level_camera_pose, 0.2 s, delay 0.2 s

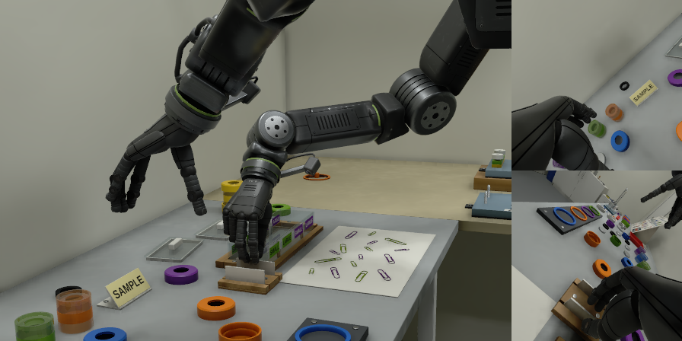R -11 345 1045, -2 100 -4, -40 -4 -91, 17, tips 13 25 105, 20 54 105, 5 54 105, -9 34 55, -18 33 50. L -117 203 812, 0 100 0, 92 0 -39, 81, tips 13 10 103, 18 -89 104, 3 -90 105, -11 -90 102, -24 -88 86. Camera 385, -1 20 98, 100 3 0
R497586511498600496460496409017t500500500i500500500m500500500r500500500l500500500 L471551453500600500592500461081t500500500i500500500m500500500r500500500l500500500

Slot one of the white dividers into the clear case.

R497589511498600496460496409017i499500499
